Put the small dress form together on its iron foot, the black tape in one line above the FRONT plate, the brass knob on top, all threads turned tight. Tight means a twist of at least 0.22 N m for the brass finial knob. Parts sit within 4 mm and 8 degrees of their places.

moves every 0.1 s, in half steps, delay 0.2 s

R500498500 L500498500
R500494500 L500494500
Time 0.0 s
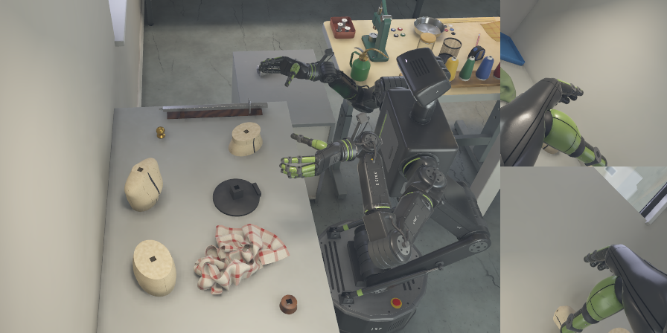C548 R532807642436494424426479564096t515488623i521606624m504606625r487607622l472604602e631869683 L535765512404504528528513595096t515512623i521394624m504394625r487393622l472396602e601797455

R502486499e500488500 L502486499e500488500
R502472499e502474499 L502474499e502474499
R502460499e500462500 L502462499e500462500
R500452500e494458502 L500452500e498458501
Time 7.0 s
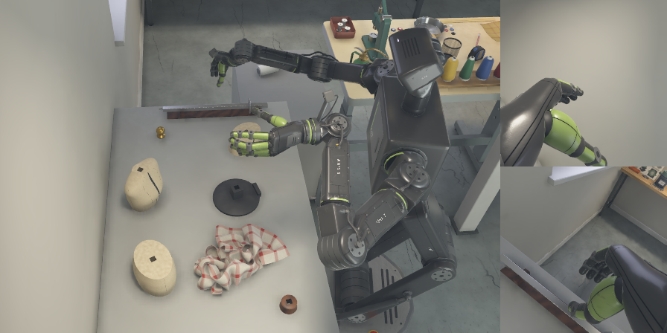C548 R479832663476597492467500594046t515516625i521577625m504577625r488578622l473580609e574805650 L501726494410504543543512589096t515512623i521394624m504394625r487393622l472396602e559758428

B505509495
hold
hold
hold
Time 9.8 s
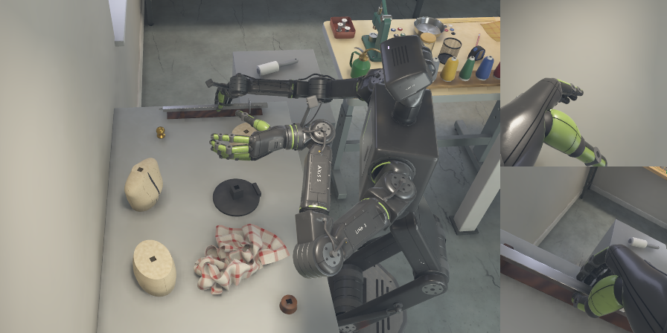C548 R481865662474597497488500599019t515530624i521563625m504564625r488560622l472563609e574817636 L494726491412504547547513587096t515512623i521394624m504394625r487393622l472396602e547758422

Ri500496500m500495500r500500499l500496500
R501498497i500495500m500495500l500496500
Rt500503500i500499500m500499500r500499500
Rt501509498i500498499m500499499
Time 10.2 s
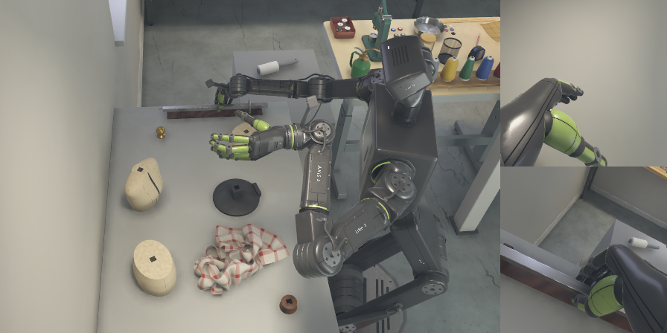C548 R481866663474597497488500599015t515529625i521559625m504558626r487558622l472558609e574817636 L493726492412504547547513587096t515512623i521394624m504394625r487393622l472396602e547758422

R501484497t502515496i500496498m500498498r500498499l501500500e498492505 L494508489498502501500
R502462499t502517495i500494497m500497498r500497499e498484511 L479522472496506500500
R506436493499498503500t501515495m500496498l501499500e504484518 L465544457490510497500
R513422478496496506500t501515496i499491497m500495498e515488524 L461564451486514497500
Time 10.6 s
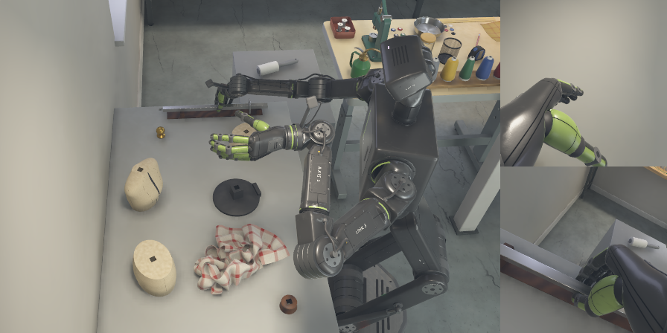C548 R481865662475597496488501599013t515530625i521558625m504558626r487558622l472557609e574817636 L493726491412504547548513587096t515512623i521394624m504394625r487393622l472396602e548759421

R525430459489490510500i499497499 L463582458483518495500
R537440439482484515500 L469594473481522494500
R541448427478480516500t499496503i500500502m500498502r500496501l500497500 L482598496479524495500
R544452422476478517500t500497503 L491602512479524495500
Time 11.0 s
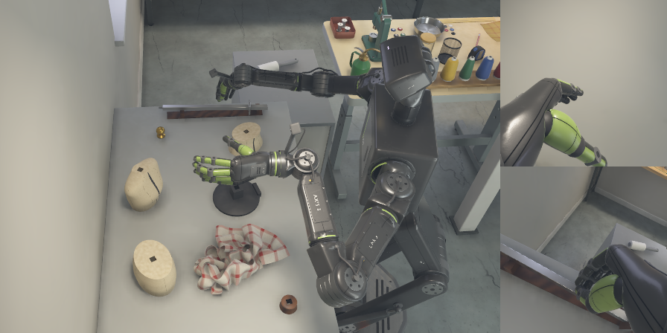C548 R483851657470595491484504599000t516543621i521553624m504553623r487555621l473556609e578815642 L484741482418512555557520580096t515512623i521394624m504394625r487393622l472396602e563768410

R544452422477478519500t500498502i501499501m500497501 L500602523479522495500
R545452420475478520500t500503501i500496500m500498500 L504600528478522493500
R531466444481484513500t500503499i500497499 L505566519485516495500
R513486478t501509497i500494498m500498499 L505524507
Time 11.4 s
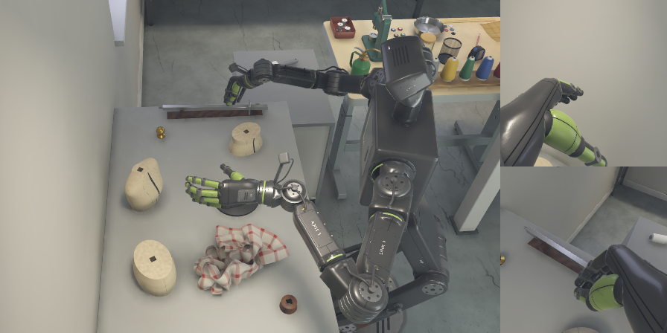C548 R492839640460587472468516593000t515540624i521553626m504551625r487552622l473553609e591817647 L482763484429524566570529565096t515512623i521394624m504394625r487393622l472396602e573773405

Rt502515494i499491496m500496498 L503502501
Rt501506498i500495499m500498499 L500498500500500500500
Rt501503499i500497499m500499500
hold
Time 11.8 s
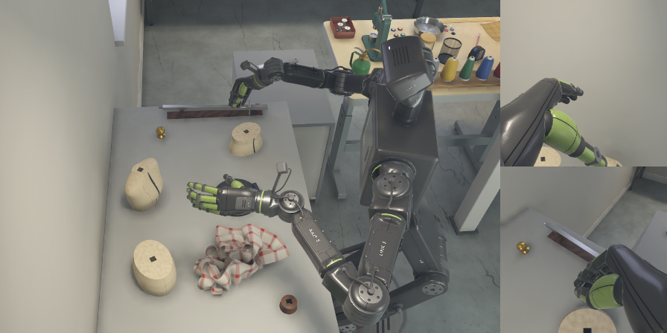C548 R496835632458582462461521589000t515543624i521552625m504550625r487551622l473553609e595818648 L482773487435530569575531558096t515512623i521394624m504394625r487393622l472396602e574774404

R501498504502500499500t501503499m501500500
R490496521507502495500t500496501i500504501m500507501r500506501l498506501
R477492542512506491500t500483501i501516501m499521503r500517501l498517501
R463490562519510487500t500475501i501525501m500522500r500521500l500520501
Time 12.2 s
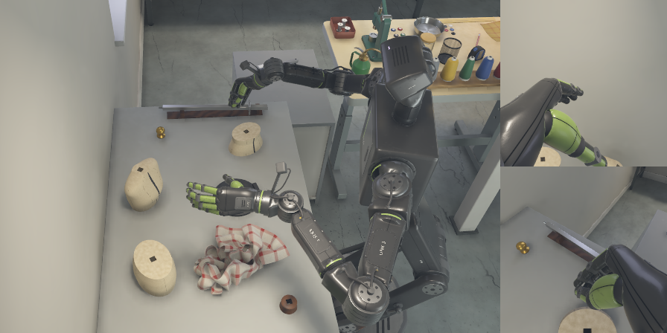C548 R496835632458583462461521589000t515542624i522552625m504550625r487551622l473553609e595818648 L482773487435530569575531558096t515512623i521394624m504394625r487393622l472396602e574774404

R457490575522510484500t500479500i499518500r500521499l500516500
R454490583525512482500i499512499m501511498r500512499l501510499
R457490580524512483500r500506499l500508499
R463490569520510486500
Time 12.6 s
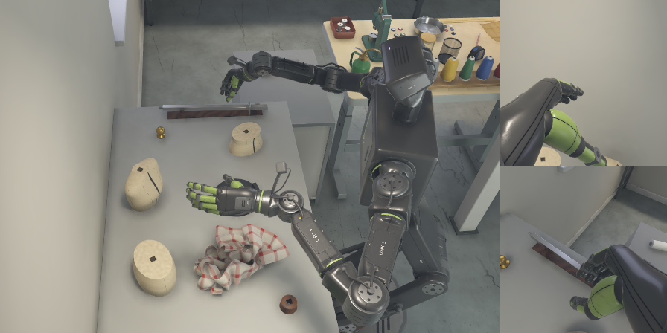C548 R488834646465590475468513594036t515521625i522573627m504571626r487572622l472572610e585813647 L482773487434530569575531558096t515512623i521394624m504394625r487393622l472396602e574774404

R472492553517508489500
R485494529511504494500
hold
hold
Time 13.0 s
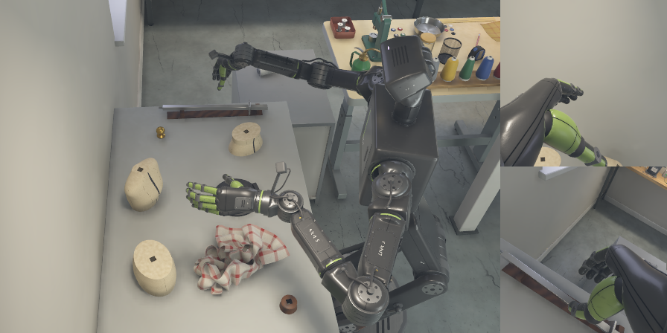C548 R480833662474596492476502597046t515517625i521577626m504577625r487578621l472580609e573807644 L482773487435530569575531558096t515512623i521394624m504394625r487393622l472396602e574774404

hold
R506522500500506500500t500501500i500499500m500498500r500499500l500498500
R510546498500512500500t500504500i500496500m500496500r500496500l500496500
R513566495500514500500t500507499i500497499m500499500
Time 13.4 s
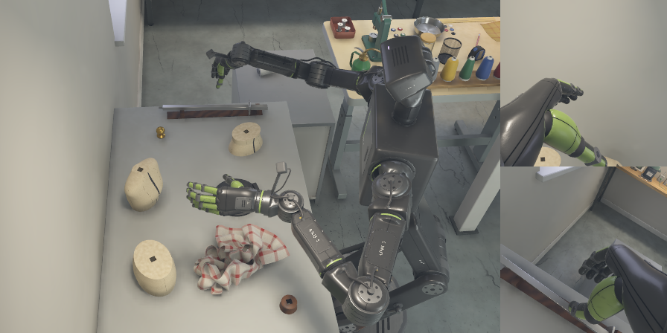C548 R479833663475597494476500597046t515517625i521577626m504577625r487578621l472580609e572806643 L482772487435530569575531558096t515512623i521394624m504394625r487393622l472396602e574774404

R516576496500518500500t500505500i500495500m500496500r500496500l500496500
R514578497500518500500t500502500i500498500m500499500r500496500l500496500e505524485
R509572497500514500500t501505499i500496500m500498500r500495500l500495500
R504562499500510500500t500503500i500496500m500495500l500496500
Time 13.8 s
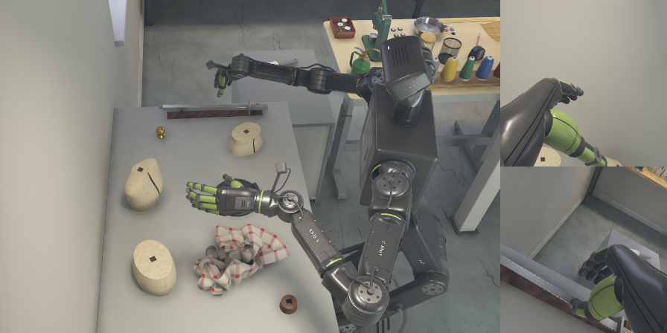C548 R482846662475597496487500599037t515522624i521573625m504575625r487574621l472576609e574812640 L482773487435530569575531558096t515512623i521394624m504394625r487393622l472396602e574774404

R497552499t500503500i500496500r500497500l500497500
R491538499m500495500
R494528500t500502500i500498500m499500500r500495500l500495500
R497516499t500503500i500495500m500496500l500495500
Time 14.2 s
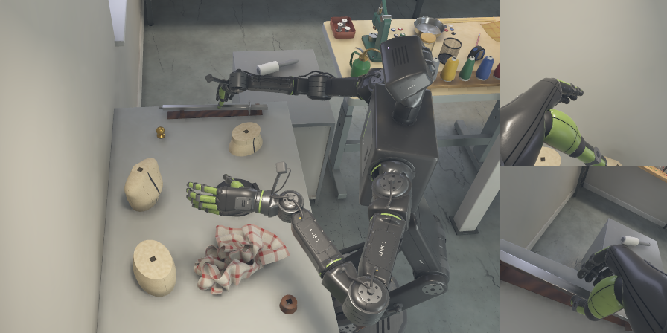C548 R482861662475597498494500600029t515525624i521568625m504569625r487569621l472571609e573816637 L482772487435530569575531558096t515512623i521394624m504394625r487393622l472396602e574774404

R500506500t500504500i500495500m500495500r500495500l500495500
Rt500504500i500495500r500495500l500494500
Rt500504500i500495500m500495500r500495500l500494500
R502498499t500504500i500495500m500495500r500495500l500494500
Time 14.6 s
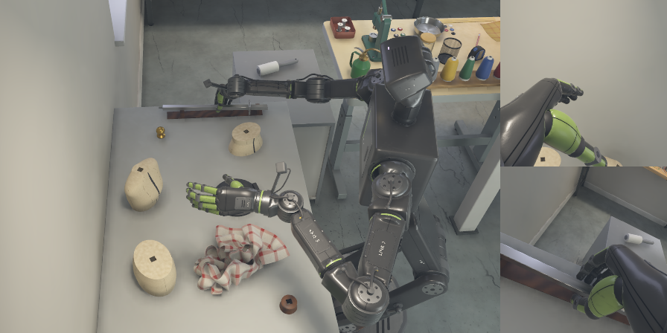C548 R481865662475597498494500600022t515528624i521564626m504565625r487564621l472566609e572817635 L482772487435530569575531558096t515512623i521394624m504394625r487393622l472396602e574774404

R502500499t500504500i500494500m500495500r500495500l500494500
Rt500499500i500499500m500495500r501500500l500494500
Rt500504499i500497499m500500499r500499500l500499500
Rt501510497i499496498m500500499r500498499l501499499
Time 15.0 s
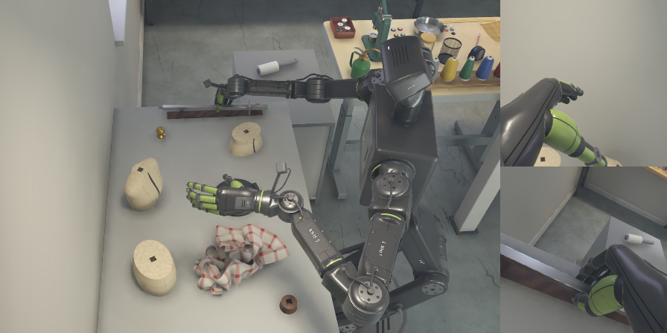C548 R481865662475597498494500600014t515531625i521559626m504560625r487559622l472559610e572817635 L482772487435530569575531558096t515512623i521394624m504394625r487393622l472396602e574774404

Rt501516495i499493497m500499498r500498499
R502494499t501516495r500498499 L503502503
R503474501i500493498 L507520512496506500500
R502448499499500503500m500497500 L511542524490510497500
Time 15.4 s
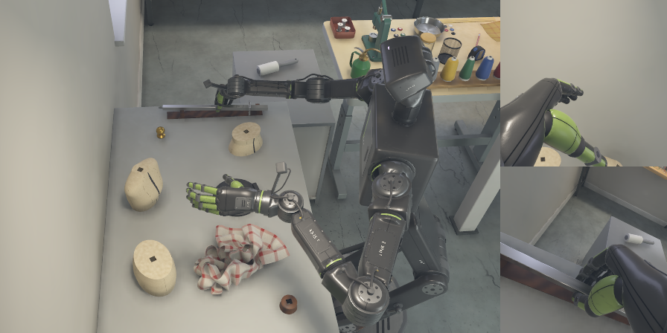C548 R481866662475597498494500600013t515531624i521558625m504559625r487558622l472558609e572817635 L482773486435530569575531558096t515512623i521394624m504394625r487393622l472396602e574774404

R509426488498496505500t501514496l500500501 L516564532486514497500
R519420472493492509500t500513496i499490496m500497499l500500501 L521578541484518497500
R532428448486486514500e544500533 L522584543483520495500
R540438430481480518500l500498499e555506533 L520582544481520494500
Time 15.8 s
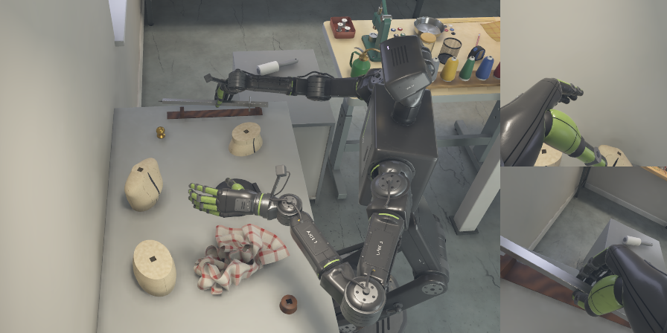C548 R481857660473596497493501600012t516533624i521560626m504559625r487558621l473557609e574815637 L484782492440536572580534550096t515512623i521394624m504394625r487393622l472396602e573776405

R546444421477478519500e560510529 L521586546481520494500
R546448421475478520500e558510524 L519586546483520495500
R544448422476478522500e554508519 L518584544483520495500
R543448420476478522500e550508516 L518586544482520496500
